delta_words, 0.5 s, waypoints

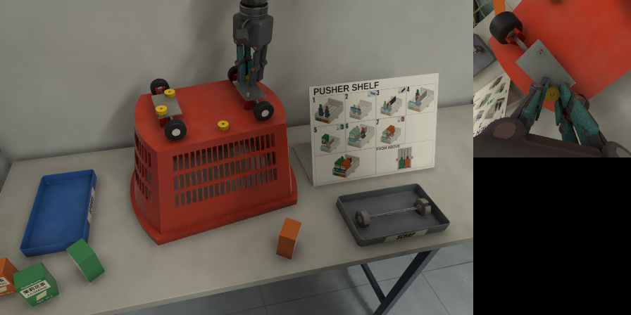R 39 410 753, -1 100 0, -79 -1 62, 22. Base. Camera 746, 1 68 73, 100 -1 0

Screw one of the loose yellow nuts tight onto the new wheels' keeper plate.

R left 1 cw 14 open 12 B500500500
